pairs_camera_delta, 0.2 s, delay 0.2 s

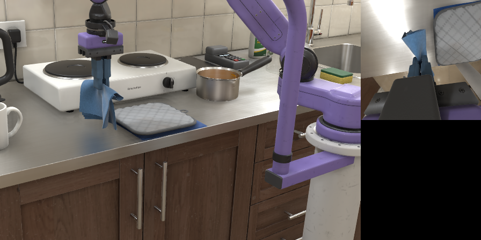R -190 -89 1275, -4 93 36, 82 -18 55, 7. Camera 499, 4 -93 -35

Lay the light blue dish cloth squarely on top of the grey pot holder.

position x=+31 y=-14 z=+7 rotation rx=-0.5 ry=+0.3 rz=+0.2 grip=-1
